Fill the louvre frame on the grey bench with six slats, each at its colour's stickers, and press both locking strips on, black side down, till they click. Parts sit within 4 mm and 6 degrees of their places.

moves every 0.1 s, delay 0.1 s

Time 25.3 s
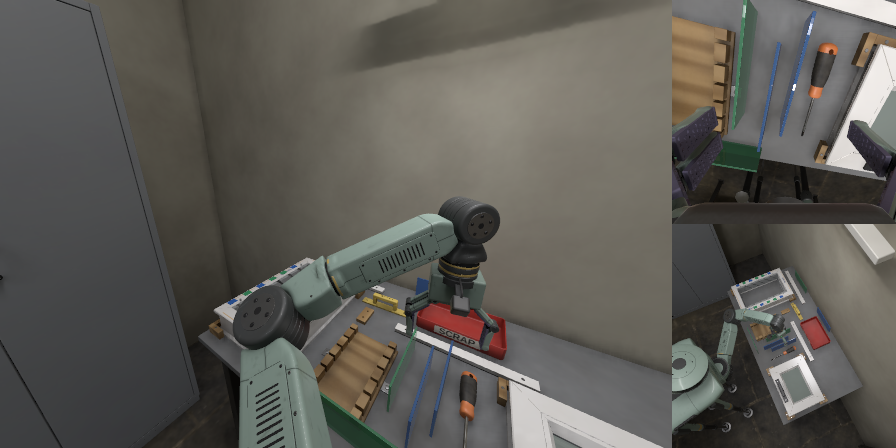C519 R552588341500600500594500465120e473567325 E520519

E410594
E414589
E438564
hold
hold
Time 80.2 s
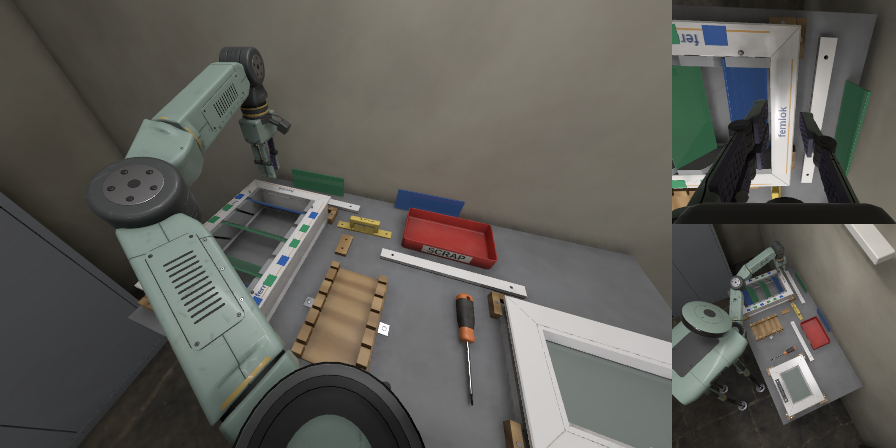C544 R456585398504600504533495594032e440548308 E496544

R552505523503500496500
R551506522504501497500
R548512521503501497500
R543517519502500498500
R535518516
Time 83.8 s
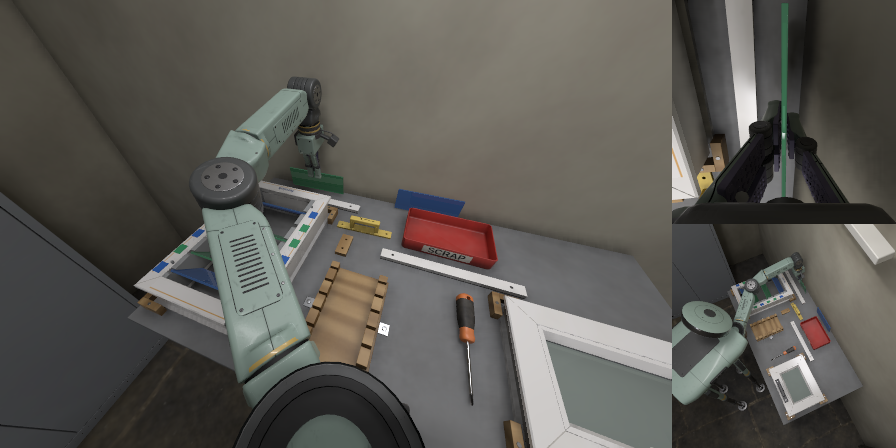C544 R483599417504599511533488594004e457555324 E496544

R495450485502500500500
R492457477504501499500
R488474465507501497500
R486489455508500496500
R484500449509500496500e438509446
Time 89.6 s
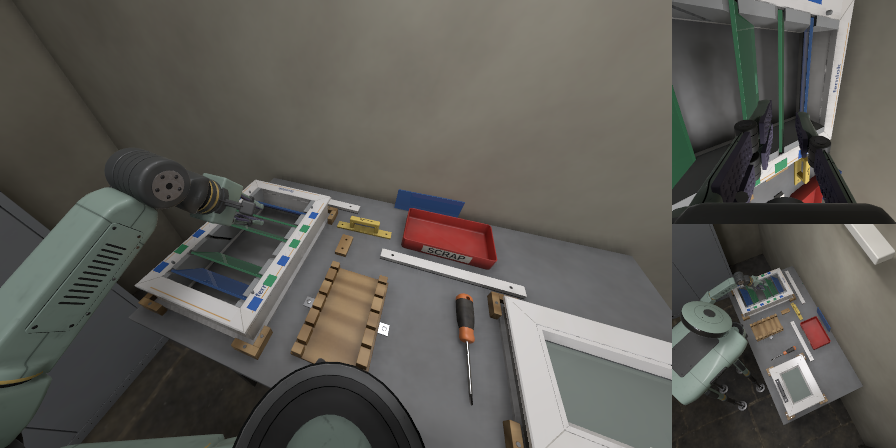C544 R452589352522578559527437573028e408582240 E496544

R550499510494500502500
R554500512494500502500
R552499512494500502500
R553499512494501502500
R553500512494501502500
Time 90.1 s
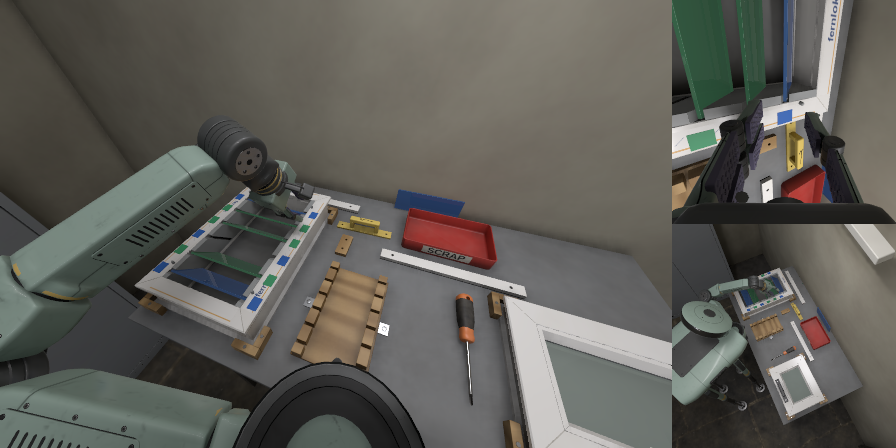C544 R478588358518585550529447579043e410565259 E496544

R553500512494500502500
R553499512494500502500
R553500512494500502500
R553500512495500502500
R552499511495500502500e535493551
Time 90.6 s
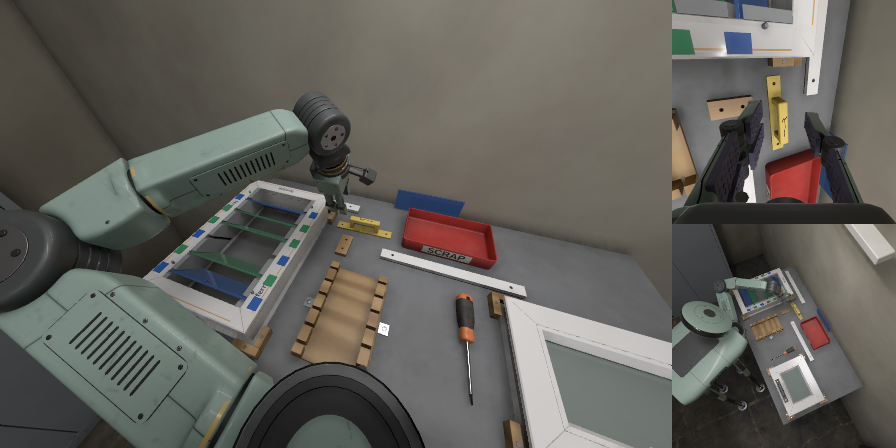C544 R506588364514591540532458585043e422550286 E496544

R553499512494500501500e539500553
R554500512494500501500e544508554
R552500512495500502500e546503546
R553500511494500502500e549499540
R552499512494501501500
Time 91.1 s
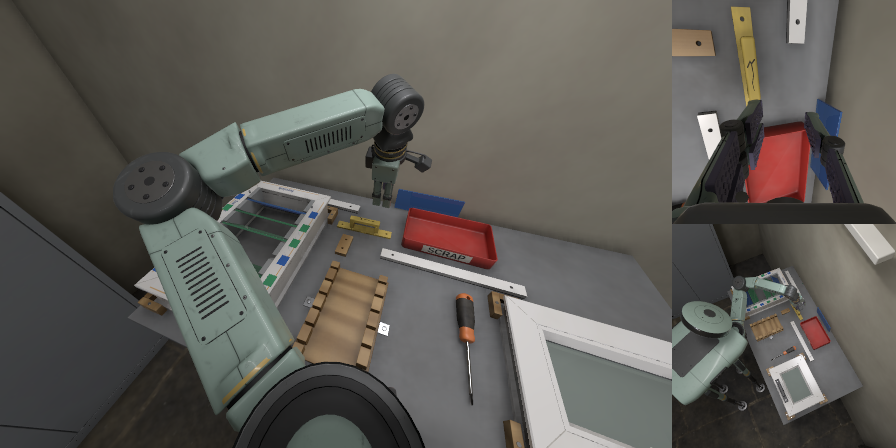C544 R534588370511595530533468589043e444548313 E496544

R553499511494501500500
R554500512494501498500
R552501512494501498500
R551506511495501498500
R550513511496500499500
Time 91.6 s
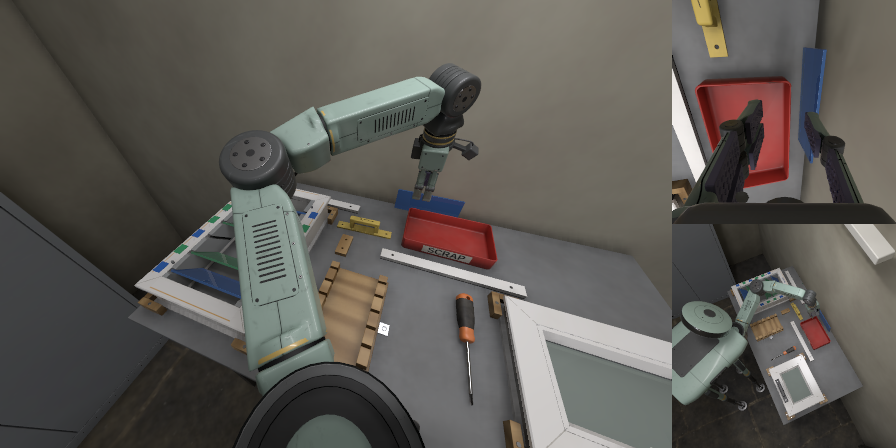C544 R562588376512598518534479592043e471547327 E496544

R542518510498500499500
R530516508
R517511505
R508505502
hold
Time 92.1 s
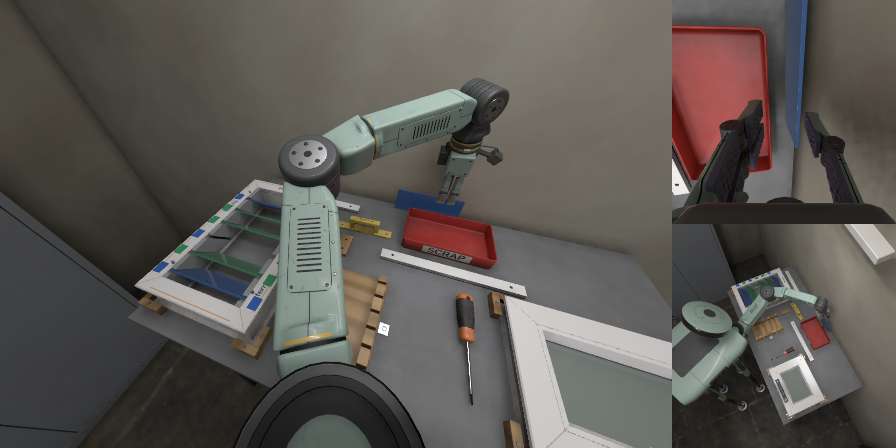C544 R579595380513598515534482592043e490551333 E496544

hold
hold
R489502505501500502500
R478504510502499504500
R472506514502498504500
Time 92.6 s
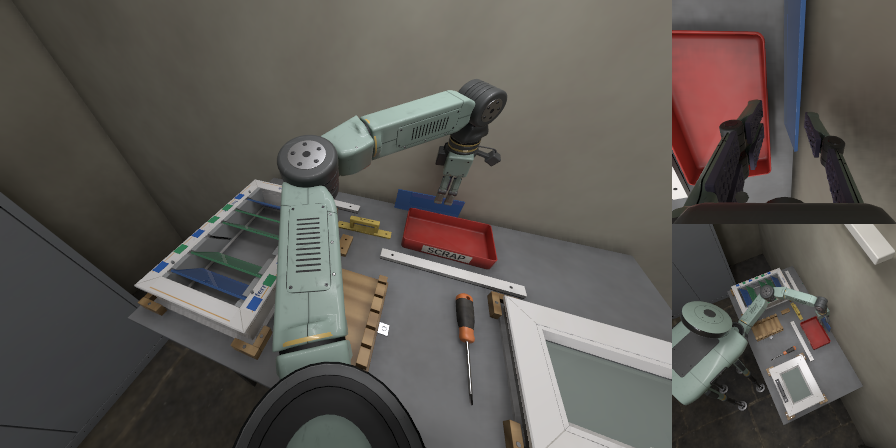C544 R576595381511598516534481592043e489551333 E496544

R474508513501499503500
R479513511
R484516509500500501500
R490517507
R495514505
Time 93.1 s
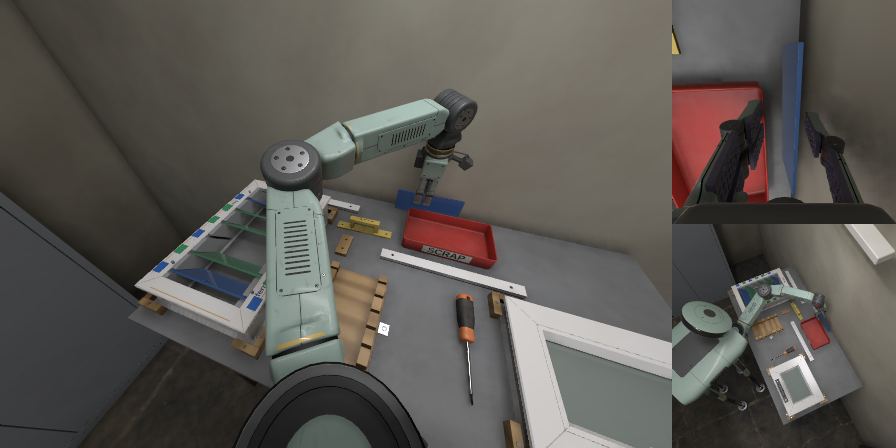C544 R565601387507598518534481592043e483553332 E496544

R499508502
hold
R500500500
R500500500501500501460
R500500500500500501460
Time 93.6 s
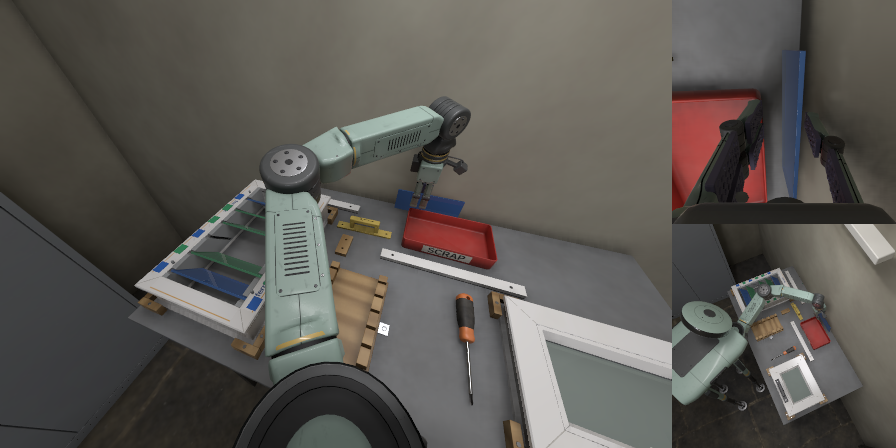C544 R564604388507598518534481592043e482555333 E496544

R500500500500500500460
R500500500500500500460
hold
hold
hold
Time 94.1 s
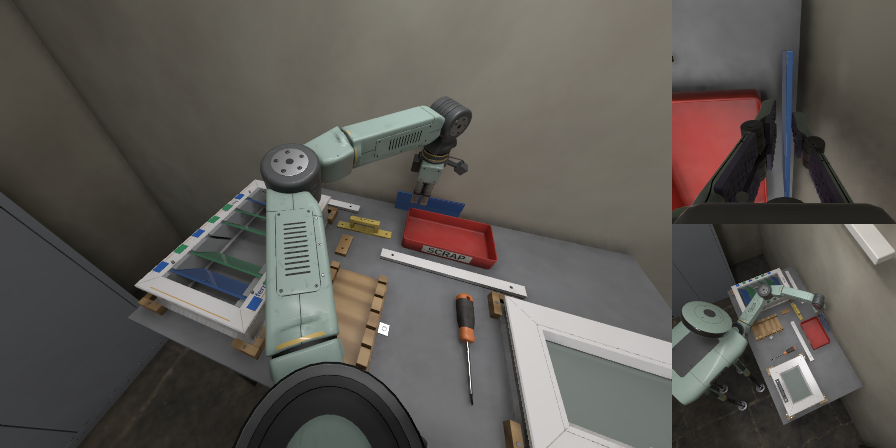C544 R564604388506598518534481592011e482554333 E496544

hold
hold
hold
hold
hold
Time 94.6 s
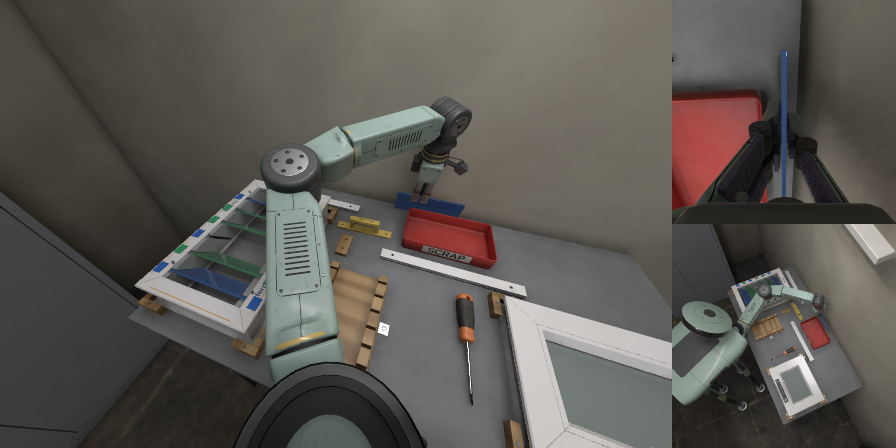C544 R564604388506598518534481592005e482554333 E496544

hold
hold
R499487498
R498473495
R497458492
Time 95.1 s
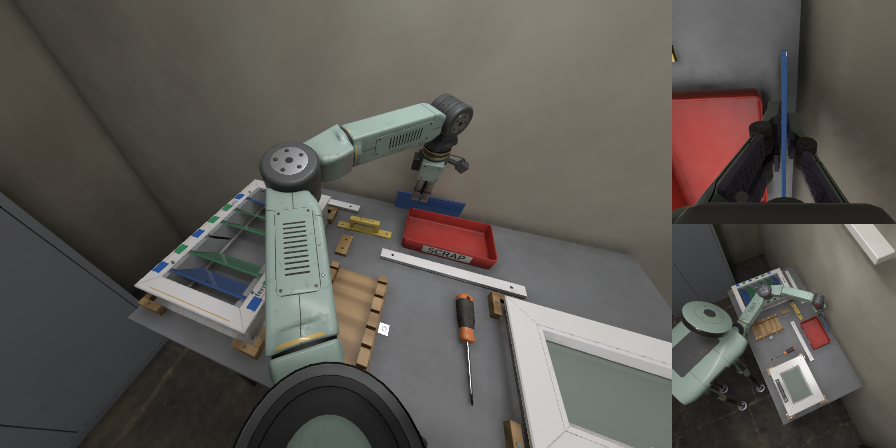C544 R564599387506598518534481592004e482552332 E496544

R496450490
R491449487501500499500
R483456484
R471472479503499499500
R462488474504500498500e452503485
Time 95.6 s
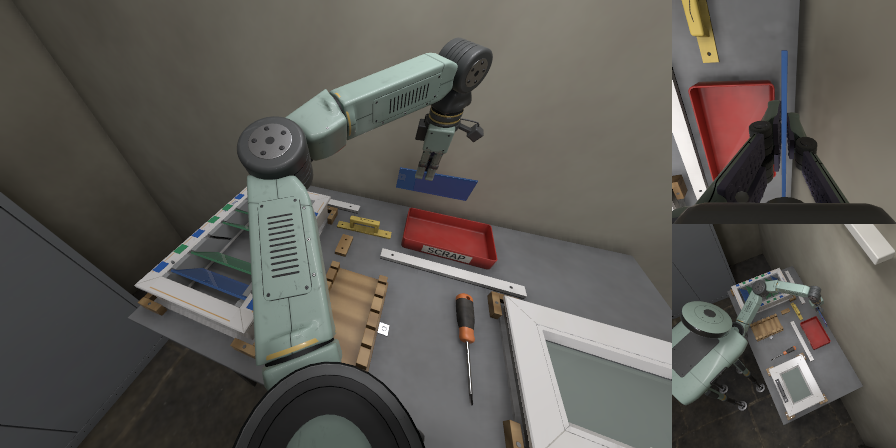C544 R558578380507598520534479592004e479542328 E496544

R455497472505500498500e445516485
R453500472505500498500e444517480
R452501472505500498500
R453502471505500498500
R453502471504500498500
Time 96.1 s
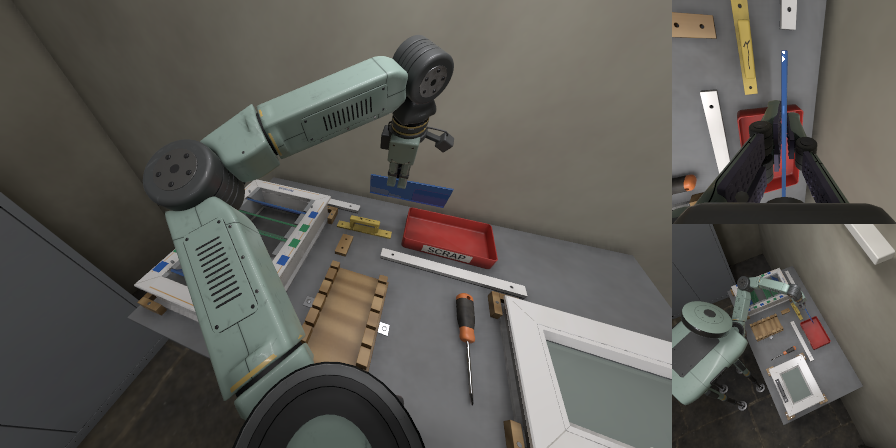C544 R535576366511595530533468589004e452546317 E496544

R454502471504500498500
R454502472505500498500e455512456
R453502471505500498500e456514451
R452501471505500498500e460522451
R453501472505500498500e464529451
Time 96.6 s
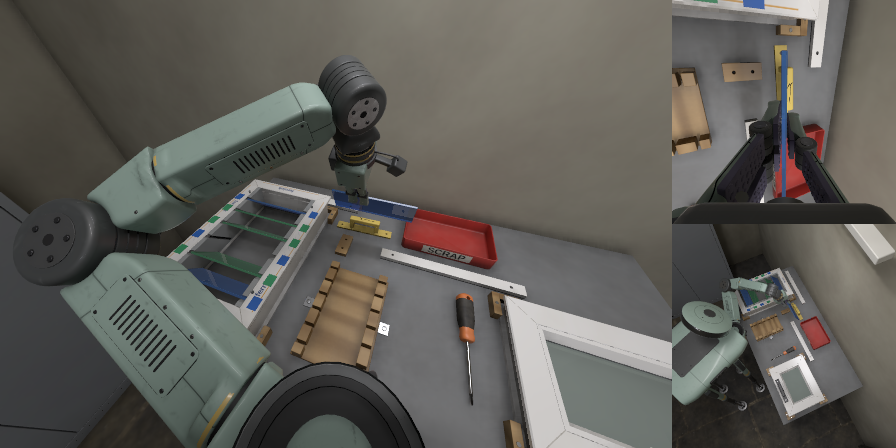C544 R511577351514591539531459585004e427553296 E496544

R454502472505500498500
R454502471505500498500
R454502472505500498500
R453501472505500498500
R452501471505500498500
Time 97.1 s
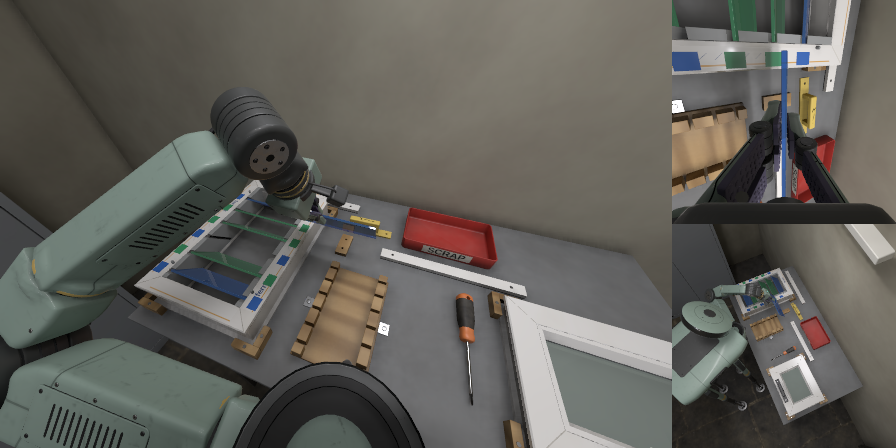C544 R487578336517586548530449581004e411570269 E496544

R453501471505500498500
R452502471505500498500
R454502473505500498500e506538447
R454502473505500498500e510530440
R457501474505500498500e513524444
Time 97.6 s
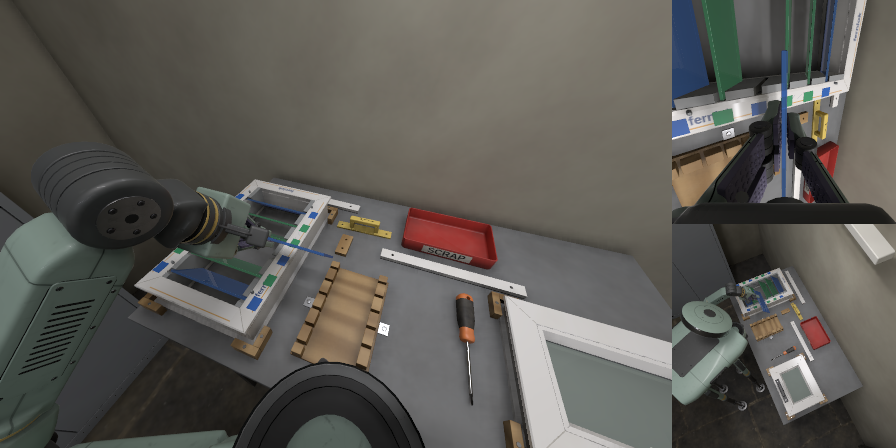C544 R463579322521580556528440575004e409593240 E496544

R464501478504500498500e513521459
R475500485503500499500
R487500492
hold
hold
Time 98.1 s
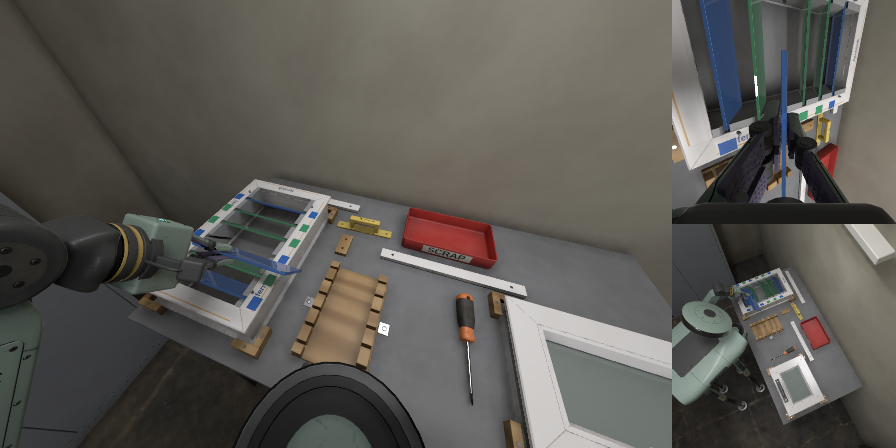C544 R449579313522577560527436572004e415602222 E496544

hold
R488502506500501498500
R476504512499502497500e500505506
R467505518499503496500e499496500
R463506520499503496500e498493501
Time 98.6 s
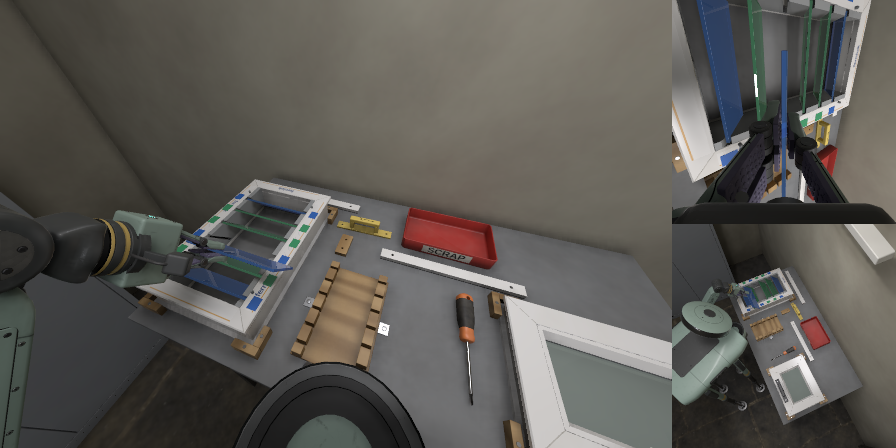C544 R443581317526577559527436572004e415603224 E496544

R466507517499503497500e497496507
R473507516499502497500
R485508513
R494509512
R499511510
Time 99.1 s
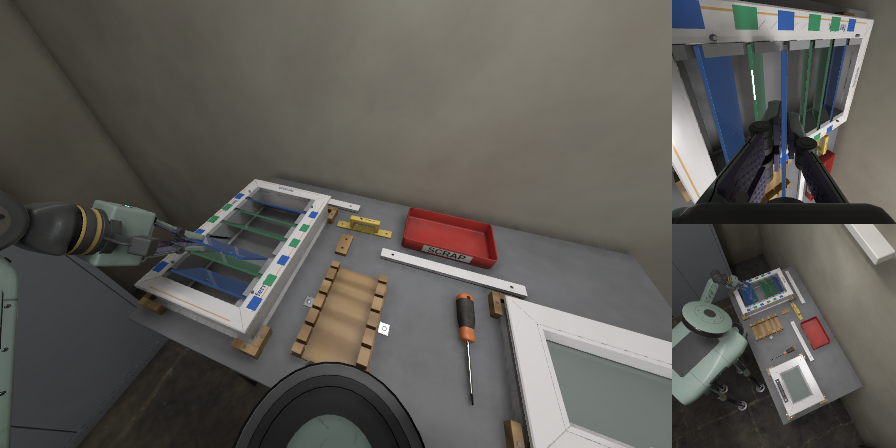C544 R429584325532576556527436572004e413602227 E496544

R500511510
R500511510
R501512511
R504513510501499501500
R506513510501496504500
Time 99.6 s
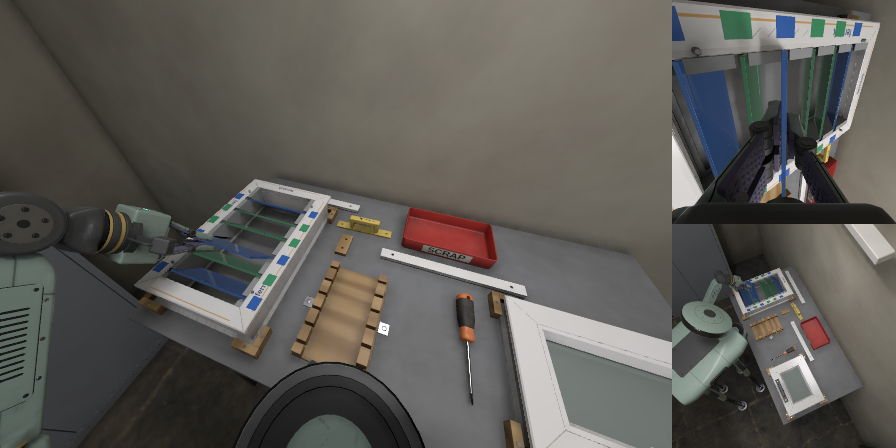C544 R430591331532576557527436572004e414605230 E496544

R507514510502495505500
R508516511502495505500
R507517512501497503500
R506517513500499501500
R505515511
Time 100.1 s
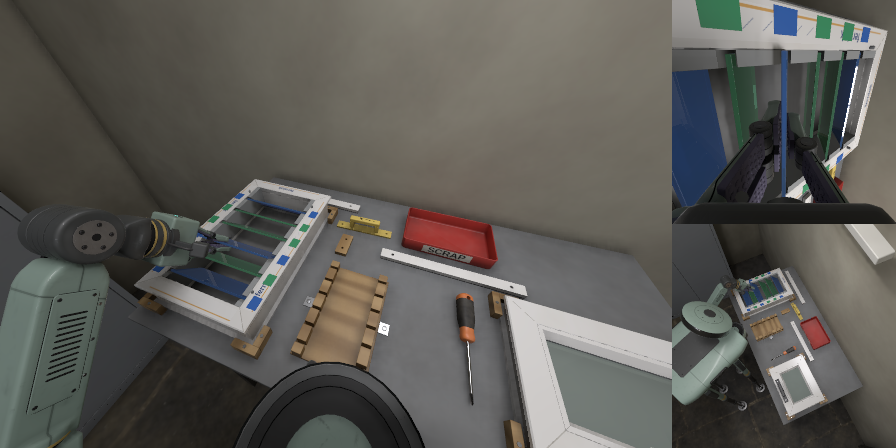C544 R434599337522576560527436572004e415610231 E496544

R503512509
R502506504
hold
hold
hold
R500500499500500500511
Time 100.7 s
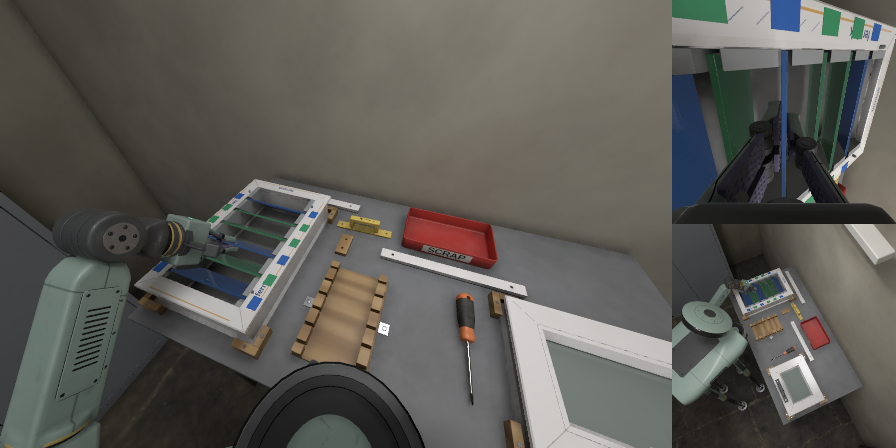C544 R435603340522576561527436572004e416613233 E496544

hold
hold
hold
hold
hold
R498495496
